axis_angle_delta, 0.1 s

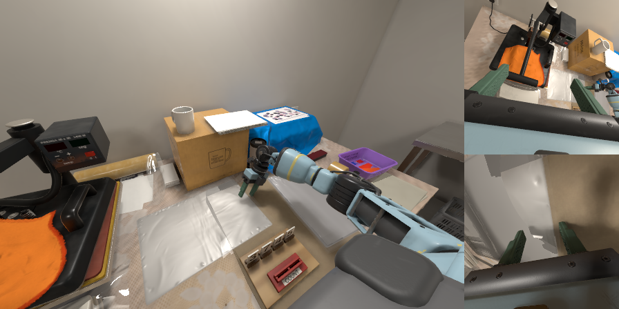R 585 -333 33, -3 45 -89, 5 -89 -45, 60. L 367 399 580, 75 -17 -64, -2 -97 24, 110. Base. Head -29 34. Camera 190 -42 574, 73 -40 -56, -48 -88 0

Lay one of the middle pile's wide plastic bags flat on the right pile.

right position: 0.0 -0.2 0.6; rotation: 1.00 0.03 0.00 9.9
left position: 0.0 0.0 0.0
base: 0.0 0.0 0.0
